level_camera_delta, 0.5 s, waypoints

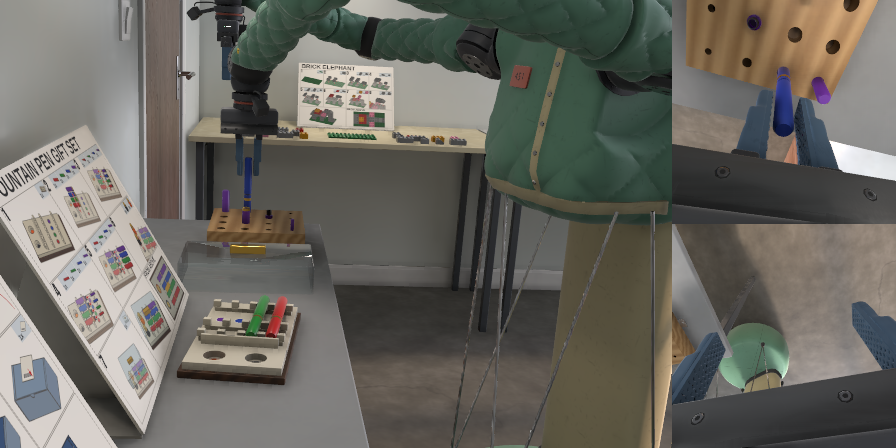R -249 117 1820, 0 100 0, -8 0 100, 110. L -161 283 1500, 0 100 0, -99 0 -14, 21. Camera 422, 1 25 97, 100 -5 0

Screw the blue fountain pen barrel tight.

R500500500 L501504499500503500479
